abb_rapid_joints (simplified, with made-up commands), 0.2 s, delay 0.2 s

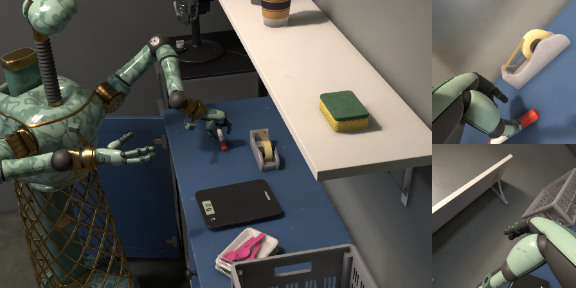R joints 124 55 68 118 0 18 21, 462 -39 1078, 20 98 6, 98 -20 1, 81, tips 13 -10 103, 18 89 104, 3 90 105. L joints 158 49 12 123 66 76 -64, 385 369 862, 7 21 -97, -52 -83 -22, 22, tips 13 -16 104, 13 -63 105, 5 -36 62. Torso joints 544. Camera 1435 -872 1907, -55 63 -55, 77 63 -4
T_ROB_R: MoveAbsJ [123.8,54.7,68.2,117.5,0.4,18.3,20.8], v10, fine, tool0;
T_ROB_R: g_MoveTo 80.6;
T_ROB_R: Set_thumb [12.6,-10.3,103.3];
T_ROB_R: Set_index [17.8,89.0,104.3];
T_ROB_R: Set_middle [3.4,89.6,105.3];
T_ROB_L: MoveAbsJ [158.1,48.8,11.6,123.3,66.1,76.3,-63.7], v10, fine, tool0;
T_ROB_L: g_MoveTo 21.6;
T_ROB_L: Set_thumb [12.8,-15.5,104.3];
T_ROB_L: Set_index [12.7,-63.0,105.2];
T_ROB_L: Set_middle [5.1,-36.4,62.1];
Set_torso [543.6];

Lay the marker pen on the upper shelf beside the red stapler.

T_ROB_R: MoveAbsJ [123.8,54.6,68.2,117.5,0.4,18.3,20.8], v10, fine, tool0;
T_ROB_L: MoveAbsJ [158.7,51.7,3.5,125.0,59.7,72.8,-72.2], v200, fine, tool0;
T_ROB_L: g_MoveTo 21.4;
T_ROB_L: Set_thumb [13.0,-15.0,104.2];
T_ROB_L: Set_index [12.3,-62.8,105.1];
T_ROB_L: Set_middle [4.9,-36.4,62.7];
